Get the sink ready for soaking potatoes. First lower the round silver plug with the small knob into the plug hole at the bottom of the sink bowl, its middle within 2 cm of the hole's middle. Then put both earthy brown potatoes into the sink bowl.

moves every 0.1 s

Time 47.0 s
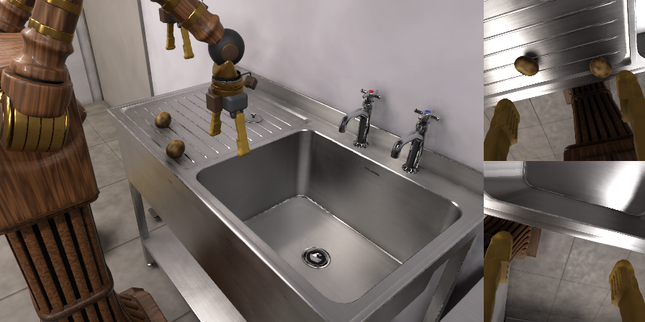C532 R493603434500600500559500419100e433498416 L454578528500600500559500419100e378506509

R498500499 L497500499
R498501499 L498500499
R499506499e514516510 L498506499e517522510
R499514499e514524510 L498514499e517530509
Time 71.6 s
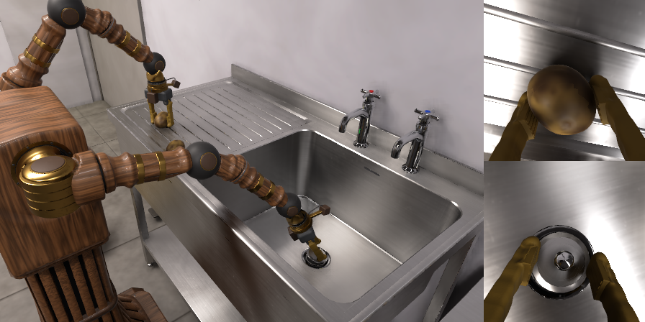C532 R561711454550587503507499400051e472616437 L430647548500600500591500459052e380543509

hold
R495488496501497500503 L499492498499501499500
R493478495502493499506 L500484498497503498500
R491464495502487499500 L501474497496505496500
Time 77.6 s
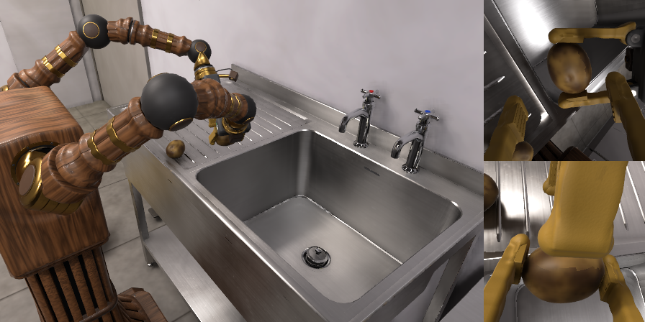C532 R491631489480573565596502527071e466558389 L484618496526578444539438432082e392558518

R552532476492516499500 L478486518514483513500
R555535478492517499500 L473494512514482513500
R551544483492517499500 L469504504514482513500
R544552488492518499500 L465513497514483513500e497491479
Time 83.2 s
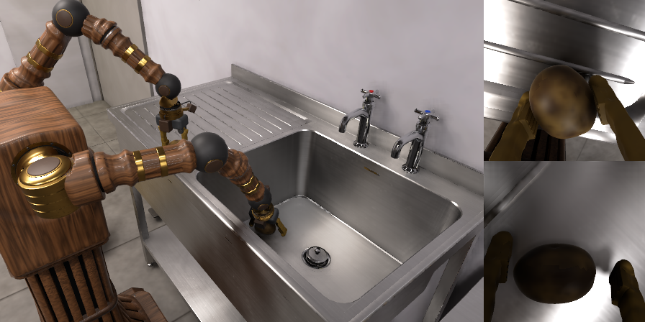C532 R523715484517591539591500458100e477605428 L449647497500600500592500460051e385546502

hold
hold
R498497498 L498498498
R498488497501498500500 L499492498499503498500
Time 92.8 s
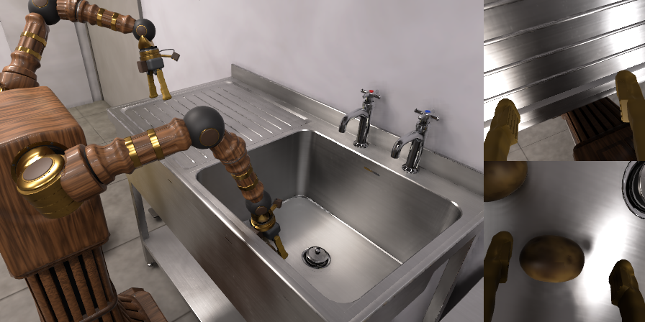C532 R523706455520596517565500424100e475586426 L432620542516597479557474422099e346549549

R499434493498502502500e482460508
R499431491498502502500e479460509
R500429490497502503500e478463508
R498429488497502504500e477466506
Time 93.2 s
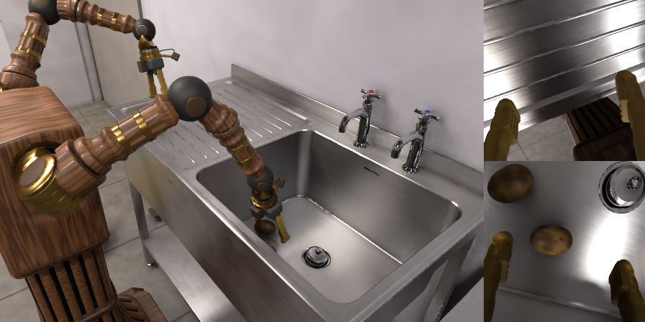C532 R523688453519597515563500423100e468569425 L432620542516597479557474422099e346549549

R496430486497502504500
R492430484497502504500
R488431483497502503500
R484432482497502503500
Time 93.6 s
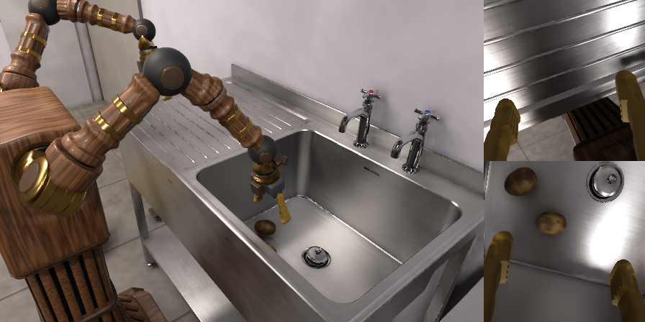C532 R521663449515598512561500421100e458554423 L432620542516597479557474422099e346549549

R480434481497502503500
R479438481498502503500
R479444482
R481454484499501502500
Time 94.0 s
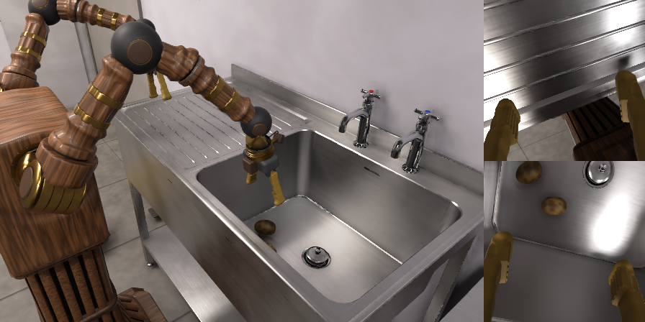C532 R516646444513599510560500420100e446542419 L432620542516597479557474422099e346549549

R484463487
R489476492
R494487495499500501500
hold
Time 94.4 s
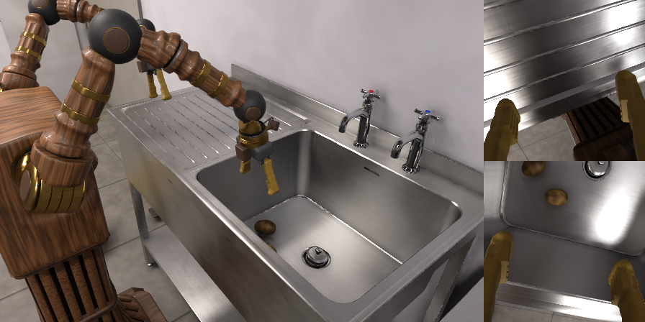C532 R511634440512599509559500420100e440537416 L432620542516597479557474422099e346549549

hold
hold
hold
hold
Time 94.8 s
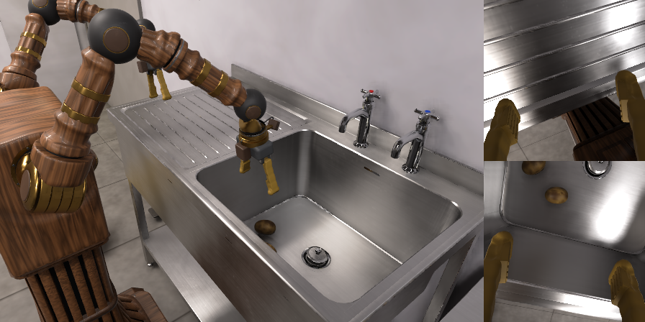C532 R511634440511599508559500420100e440538416 L432620542516597479557474422099e346549549

hold
hold
hold
hold
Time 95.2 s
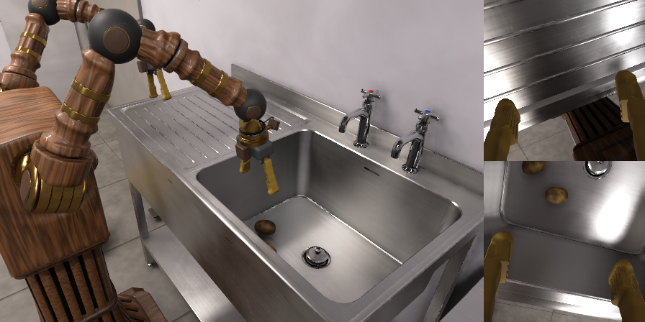C532 R511634440511599508559500420100e440538416 L432620542516597479557474422099e346549549

hold
hold
hold
hold
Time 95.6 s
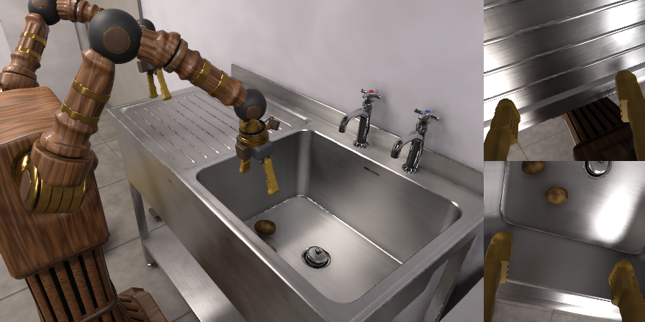C532 R511634440511599508559500420100e440538416 L432620542516597479557474422099e346549549

hold
hold
hold
hold
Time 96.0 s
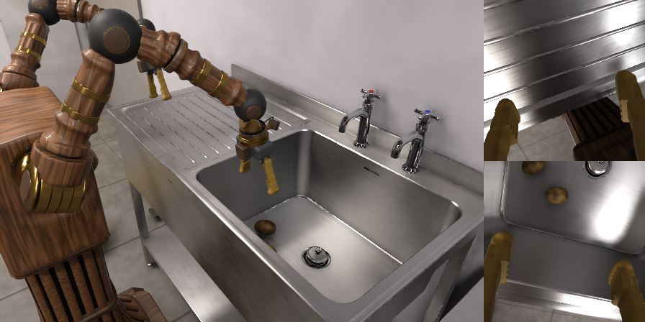C532 R511634440511599508559500420100e440538416 L432620542516597479557474422099e346549549

hold
hold
hold
hold
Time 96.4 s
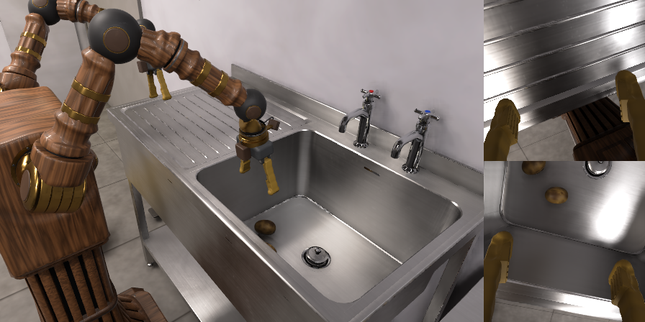C532 R511634440511599508559500420100e440538416 L432620542516597479557474422099e346549549

done
